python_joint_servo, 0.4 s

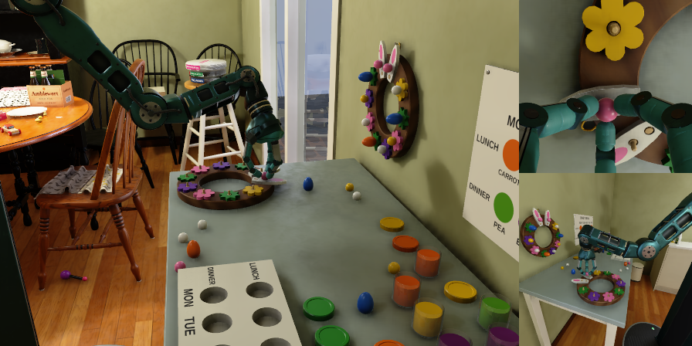R joints 7 30 77 -38 -93 -113, 550 -130 54, 0 0 -100, -15 99 0, 18, tips 0 -16 152, 15 9 152, -15 9 151. Torso joints 735. Base. Camera -44 -1158 521, 45 81 -37, 87 -50 -2
arm.servo_j([0.130, 0.528, 1.337, -0.667, -1.619, -1.974])
arm.gripper.move(0.018)
arm.move_thumb(0.000, -0.016, 0.152)
arm.move_index(0.015, 0.009, 0.152)
arm.move_middle(-0.015, 0.009, 0.151)
torso.move(0.735)
base.move(0.000, 0.000, 0.000)

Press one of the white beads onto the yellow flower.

arm.servo_j([0.196, 0.426, 1.633, -0.659, -1.737, -2.142])
arm.gripper.move(0.028)
arm.move_thumb(0.000, -0.023, 0.152)
arm.move_index(0.019, 0.011, 0.152)
arm.move_middle(-0.019, 0.011, 0.151)
